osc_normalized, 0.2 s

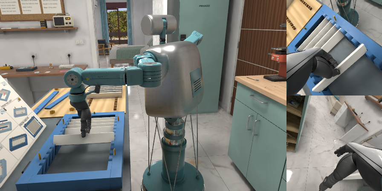R 261 -395 795, -8 0 -100, 100 0 -8, 96, tips 15 -12 123, 21 106 124, 4 106 125. L 78 682 943, -36 50 -79, -45 65 61, 3, tips 15 -39 125, 22 -57 125, 5 -57 125. Base. Camera -499 1140 1340, 52 -79 -33, -84 -54 -2

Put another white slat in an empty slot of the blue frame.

[0.000, 0.000, 0.000, 0.000, 0.000, 0.000, -1.00, 0.000, 0.000, 0.000, 0.000, 0.000, 0.000, 0.000, 0.000, 0.000, -0.009, 0.010, -0.020, -0.005, 0.005, 0.000, 1.00, 0.000, 0.000, 0.000, 0.000, 0.000, 0.000, 0.000, 0.000, 0.000, 0.000, 0.000, 0.000]
